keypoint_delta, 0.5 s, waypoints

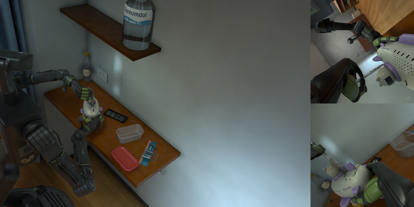R -221 1190 1301, -30 20 93, 95 1 31, 73, tips 15 3 125, 21 93 125, 3 90 125, -12 85 121, -28 104 102. L -213 1040 1309, 98 18 10, -9 -11 99, 0, tips 17 -37 107, 19 -54 107, 7 -46 62, -10 -44 56, -22 -42 50. Base. Camera 1271, 9 62 78, 99 -14 0

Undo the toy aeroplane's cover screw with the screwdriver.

R500500500514500504486500495t503554487i499463496m501481497r500500500l500501499 L518504459459502594478504591t506472480i508526472m500500499r500501500l500500500 B500500500
